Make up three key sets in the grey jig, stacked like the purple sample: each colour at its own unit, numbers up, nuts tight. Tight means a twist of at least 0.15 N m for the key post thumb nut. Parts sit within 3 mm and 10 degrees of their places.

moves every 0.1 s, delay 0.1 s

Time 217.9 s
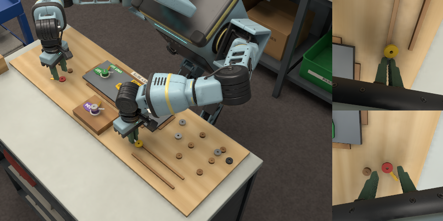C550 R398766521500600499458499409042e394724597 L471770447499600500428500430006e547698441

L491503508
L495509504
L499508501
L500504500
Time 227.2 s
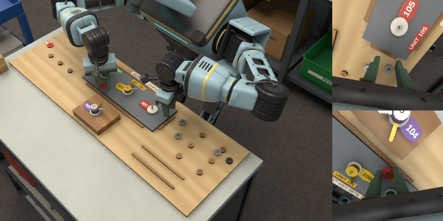C550 R446760498500600499401500484025e406716564 L505759467499600501547500588034e576709436

R553496475500533500500 L545504462500501499500
R553497474500532499500 L545504462
R551498475499531499500 L545504461
R545500478499528500500 L545503461500500500500
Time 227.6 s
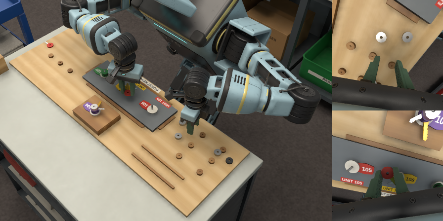C550 R469758487500600500405500532025e420712546 L524761450499600501548500588034e601717441

R538503482500524500500 L544503462
R527506487500517500500 L540504465
R517507492499511500500 L535505470
R508504496 L525507478
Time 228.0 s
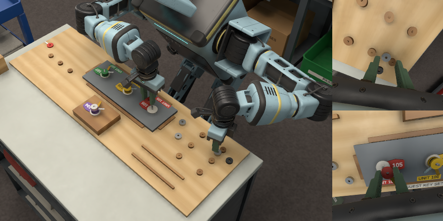C550 R486759479500600500422500563025e433710536 L543763433499600501548500588034e618724450

L516509486500501499500
R500500500500500500500 L507506493
hold
hold
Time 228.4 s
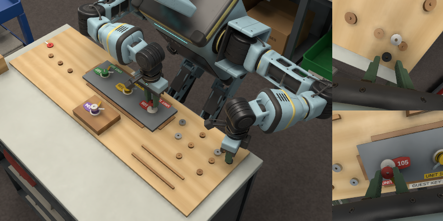C550 R488760478500600499426501567025e435711535 L551766426499600501549499587034e622727453

hold
hold
L500501500
R499502500 L500502500
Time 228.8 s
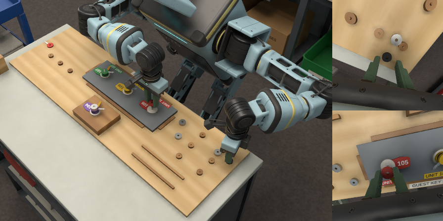C550 R488760478500600499426501567025e435711535 L551766426500600501549499587034e622727453

R499504500501499500500 L500504500
R500506500 L499505499
R501506500 L499505499
R500505500 L500505500
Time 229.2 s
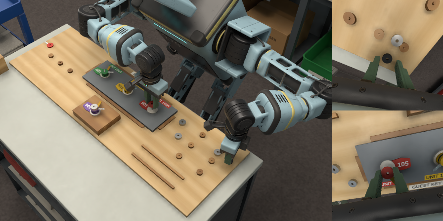C550 R488762478500600500425500566025e435712534 L551768426500600501549499587034e622727453

R500505500 L500505500
R500505500 L500505500
R500505500 L500505500
R500505500 L500505500
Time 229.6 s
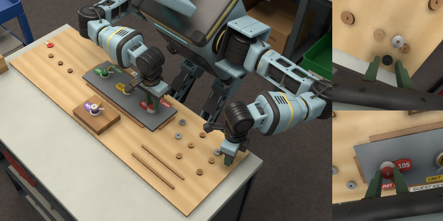C550 R488764478500600500425500566025e435713534 L551770426500600501549499587034e622727454

R499505500 L500505500
R499505500 L500505500
R500505500 L500505500
R500505500
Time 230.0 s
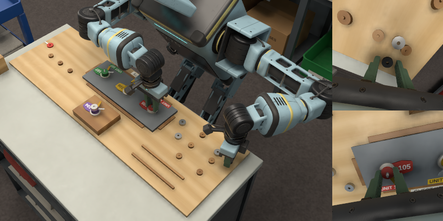C550 R488766478500600500425500566025e435714534 L551772426500600501549499587034e623727454

R500505500
hold
R500501500
hold
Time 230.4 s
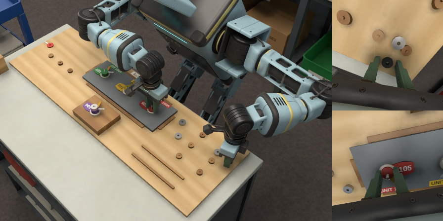C550 R488768478500600500425500566025e434715534 L551772426500600501549500587034e623727454

hold
hold
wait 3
R501501500500500500513 L500502500500500500481
hold
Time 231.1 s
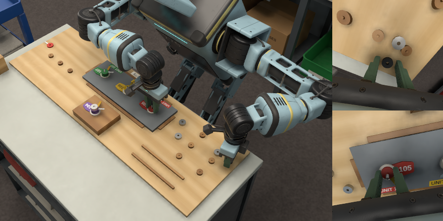C550 R488768478500600500425500566025e434715534 L551772426499600500549500587032e623727454

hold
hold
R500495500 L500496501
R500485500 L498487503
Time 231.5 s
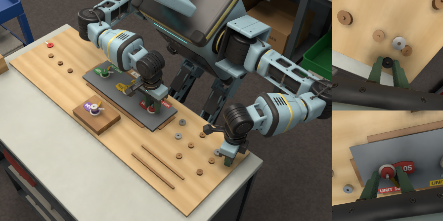C550 R488768479500600500425500566038e434715534 L551772426499600500549500587022e623727454

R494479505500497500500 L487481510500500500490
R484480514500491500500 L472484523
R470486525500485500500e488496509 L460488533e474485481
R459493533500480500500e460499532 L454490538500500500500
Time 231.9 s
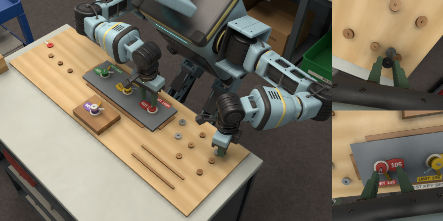C550 R484760483500600500419500559038e431711537 L543766433500600500549500587023e619726451

R453499539499477499500e454500542 L452491539
R451500542500476500500 L452493540
R452500541501475500500 L452492540
R452500540501475500500 L451491540e444477484
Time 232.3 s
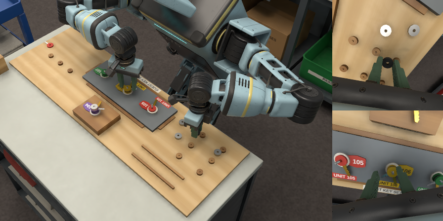C550 R463759499500600499404500528038e413712553 L522762450500600500548500587022e601717441

R452501541501475500500 L451492540e440476489
R452500541500475500500 L451492539500500501500e439478494
R452500541500475500500 L454494538e440482499
R452501541501475500500 L457497536e443486503
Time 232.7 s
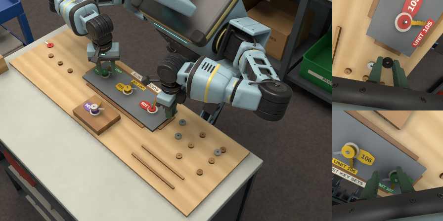C550 R442759517500600499400500490038e400716577 L501758468500600500548500587022e575707436

R452502540501475500500 L465501530e454491505
R452503540500475500500 L476506520
R453503540500475500500 L486506511
R453503540500475501500 L495503504
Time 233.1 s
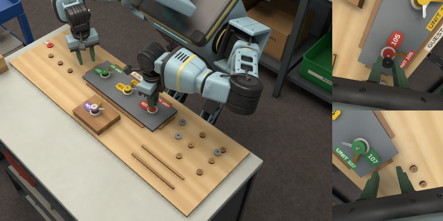C550 R421760535500600499411500454038e394721603 L488759479500600500549500587022e555703438

R453504540500475501500
R453504540500475500500e509503548
R452504540501475500500e512502544 L500500500e501499500
R452503540500475500500e513503539
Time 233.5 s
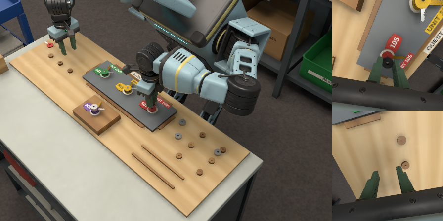C550 R400762553500600499434499425038e397724626 L487760480499600501548500587022e553704438

R455504538500477500500
R459506535500479500500
R468506527500482501500
R478508518500488501500
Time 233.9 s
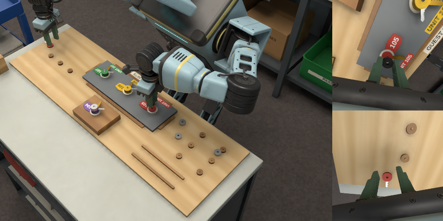C550 R381764569501600499462499408038e402726640 L487760480499600501549500587022e553703438

R488508510500494501500
hold
R499501500500499500500
R500500499
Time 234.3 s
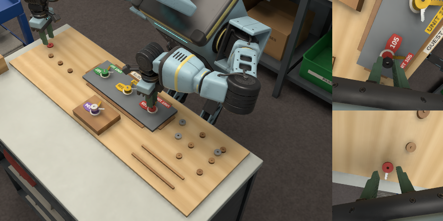C550 R377766573500600499470499405038e404727644 L487760480499600501549500587022e553703438

hold
R500501500 L500501500
R500503500500499500500 L500503500
R500505499 L500505499
R500505499500499500500 L500506499
